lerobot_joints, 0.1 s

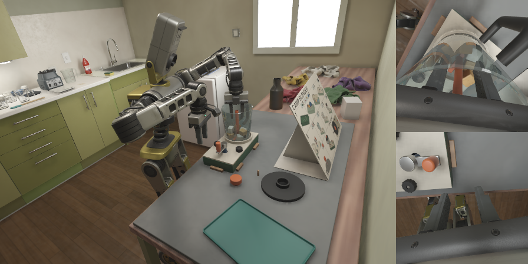R joints 118 64 -99 128 -70 95 71, 323 -232 1121, 0 0 -100, -12 -99 0, 40. L joints 115 17 -105 94 -66 82 -10, 421 25 1108, 0 0 -100, 99 14 0, 39. Torso joints 474. Base. Camera 620 -995 1589, -34 82 -47, 94 32 -12
{"right_j1.pos": 118.4, "right_j2.pos": 63.9, "right_j3.pos": -99.0, "right_j4.pos": 128.2, "right_j5.pos": -69.9, "right_j6.pos": 95.5, "right_j7.pos": 71.4, "right_grip.pos": 36, "left_j1.pos": 115.2, "left_j2.pos": 17.1, "left_j3.pos": -104.6, "left_j4.pos": 93.8, "left_j5.pos": -66.2, "left_j6.pos": 82.3, "left_j7.pos": -10.0, "left_grip.pos": 35, "t1.pos": 474.3, "forward.pos": 0.0, "left.pos": 0.0, "turn_left.pos": 0.0}

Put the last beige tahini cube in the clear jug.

{"right_j1.pos": 118.4, "right_j2.pos": 65.2, "right_j3.pos": -99.1, "right_j4.pos": 127.8, "right_j5.pos": -71.4, "right_j6.pos": 95.9, "right_j7.pos": 70.2, "right_grip.pos": 44, "left_j1.pos": 115.9, "left_j2.pos": 17.1, "left_j3.pos": -104.1, "left_j4.pos": 93.3, "left_j5.pos": -65.5, "left_j6.pos": 83.2, "left_j7.pos": -10.2, "left_grip.pos": 35, "t1.pos": 474.3, "forward.pos": 0.0, "left.pos": 0.1, "turn_left.pos": 0.0}
